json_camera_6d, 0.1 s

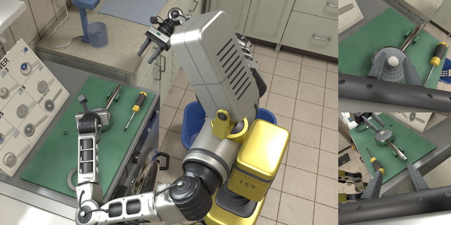R -99 -230 1458, -61 79 3, -71 -56 42, 54. L -276 1 1344, -7 -23 97, 99 -10 5, 38. Base. Camera 1996, 3 -62 -78
{"right": {"position": [-0.099, -0.230, 1.458], "rotation": [-0.348, -0.234, -0.908, -0.711, -0.565, 0.418], "gripper": 0.054}, "left": {"position": [-0.276, 0.001, 1.344], "rotation": [-0.089, -0.969, -0.231, 0.994, -0.102, 0.046], "gripper": 0.038}, "base": [0.000, 0.000, 0.000]}

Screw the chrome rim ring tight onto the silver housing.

{"right": {"position": [-0.099, -0.229, 1.458], "rotation": [-0.348, -0.233, -0.908, -0.711, -0.565, 0.418], "gripper": 0.054}, "left": {"position": [-0.279, 0.019, 1.322], "rotation": [-0.401, -0.905, -0.144, 0.913, -0.408, 0.022], "gripper": 0.078}, "base": [0.000, 0.000, 0.000]}
